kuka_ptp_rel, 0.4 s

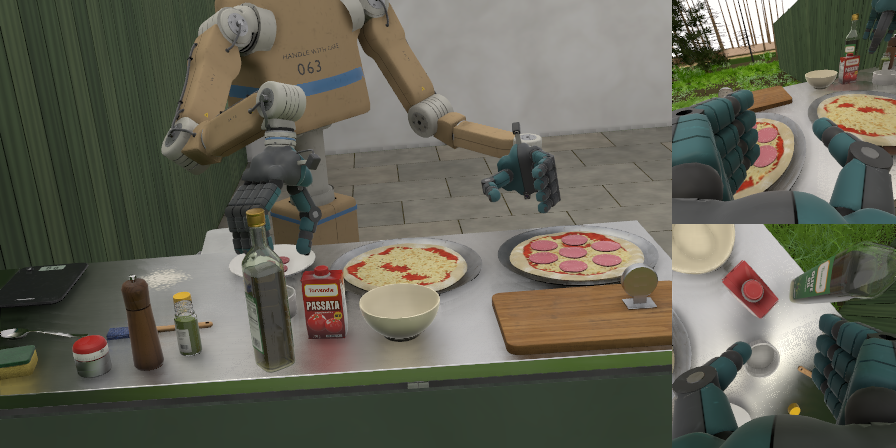R joints 26 47 91 27 -105 95, 555 -553 177, 19 -33 -92, -9 -94 32, 88, tips 0 -59 181, 43 55 184, 14 55 184, -14 55 184, -43 55 184. L joints 25 10 62 99 -57 -10, 666 56 120, 51 -86 -7, -86 -50 -13, 77, tips 0 54 180, 43 -49 184, 14 -49 184, -14 -49 184, -43 -49 184. Torso joints 669. Camera 1755 -1454 741, -71 62 -34, 68 73 -10

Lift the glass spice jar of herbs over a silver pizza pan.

R: PTP_REL {A1 -3.71, A2 8.16, A3 -4.32, A4 8.40, A5 1.60, A6 -42.76}
R: GRIP(88.8)
L: PTP_REL {A1 0.01, A2 0.04, A3 -0.04, A4 0.08, A5 -0.03, A6 -0.04}
L: GRIP(77.3)
